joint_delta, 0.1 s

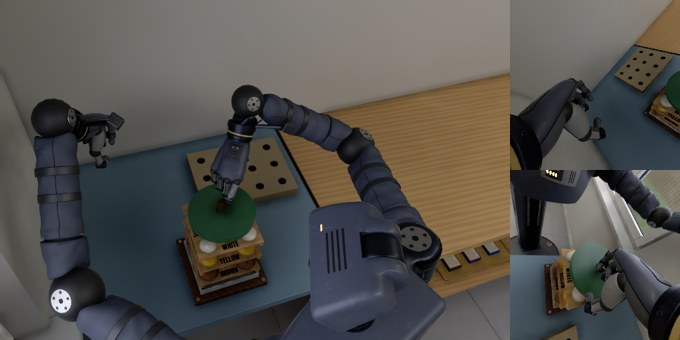R joints 81 32 -58 93 117 -99 -55, 455 -84 271, 0 1 -100, -54 84 1, 33, tips 15 11 112, 15 76 112, 7 43 74, -10 40 66, -21 39 60. L joints 92 22 -45 61 79 -96 -3, 642 125 378, -13 -9 -99, -74 67 4, 24, tips 16 -20 106, 16 -74 108, 6 -43 74, -10 -40 66, -21 -39 60. Torso joints 706. Base. Camera -79 379 1199, 46 -45 -77, -64 -77 7

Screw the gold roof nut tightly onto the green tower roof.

R503490488518499517520502i500506501m500500500r500500500l500500500 L500501500497500500497499t500500501i500501500m500500499r500500500l500500500 B500500500
